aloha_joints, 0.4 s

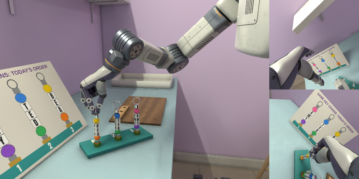R joints 44 19 -64 104 17 -86 58, 530 1 141, 1 0 -100, 99 15 1, 0, tips 14 40 124, 24 49 125, 5 53 125, -10 43 56, -22 41 51. L joints 101 10 -71 77 62 -97 61, 625 -18 495, 0 0 -100, -100 0 0, 96, tips 15 12 123, 21 -106 124, 4 -106 125, -13 -107 122, -28 -104 102. Torso joints 790. Camera 281 565 364, 21 -94 -26, -98 -21 -2
[1.771, 0.174, -1.240, 1.336, 1.084, -1.689, 1.058, 1.00, 0.015, 0.012, 0.123, 0.021, -0.106, 0.124, 0.004, -0.106, 0.125, -0.013, -0.107, 0.122, -0.028, -0.104, 0.102, 0.767, 0.324, -1.109, 1.823, 0.288, -1.503, 1.004, 0.00, 0.014, 0.040, 0.124, 0.024, 0.049, 0.125, 0.005, 0.053, 0.125, -0.010, 0.043, 0.056, -0.022, 0.041, 0.051, 0.790]

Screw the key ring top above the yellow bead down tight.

[1.771, 0.174, -1.240, 1.335, 1.084, -1.689, 1.058, 1.00, 0.015, 0.012, 0.123, 0.021, -0.106, 0.124, 0.004, -0.106, 0.125, -0.013, -0.107, 0.122, -0.028, -0.104, 0.102, 0.837, 0.446, -1.128, 1.792, 0.649, -1.184, 0.496, 0.35, 0.015, 0.023, 0.124, 0.024, 0.072, 0.126, 0.005, 0.070, 0.125, -0.010, 0.041, 0.062, -0.021, 0.039, 0.056, 0.790]
